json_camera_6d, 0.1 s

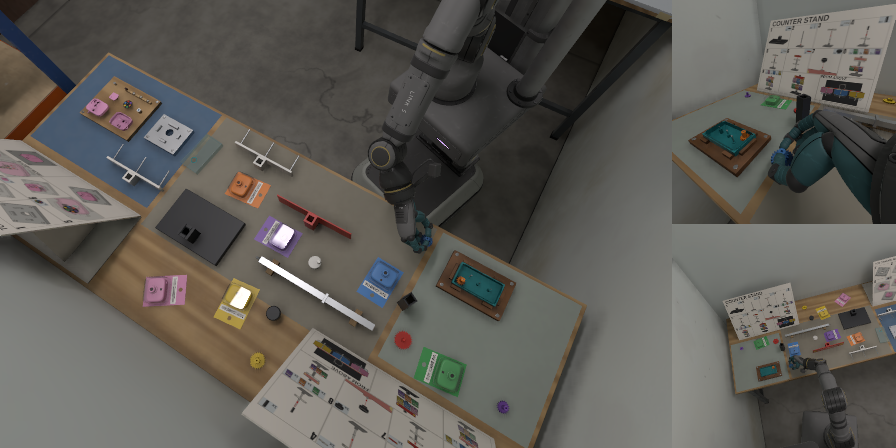R 201 38 803, 69 47 56, -37 88 -29, 1, tips 15 28 90, 16 47 92, 6 36 56. Base. Camera 1640, -2 -32 -95
{"arm": {"position": [0.201, 0.038, 0.803], "rotation": [0.628, 0.006, -0.778, -0.368, 0.884, -0.290], "gripper": 0.001, "thumb": [0.015, 0.028, 0.090], "index": [0.016, 0.047, 0.092], "middle": [0.006, 0.036, 0.056]}, "base": [0.000, 0.000, 0.000]}

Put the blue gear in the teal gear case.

{"arm": {"position": [0.216, 0.045, 0.785], "rotation": [0.574, 0.109, -0.812, -0.523, 0.811, -0.261], "gripper": 0.000, "thumb": [0.015, 0.031, 0.089], "index": [0.016, 0.044, 0.090], "middle": [0.006, 0.036, 0.056]}, "base": [0.000, 0.000, 0.000]}
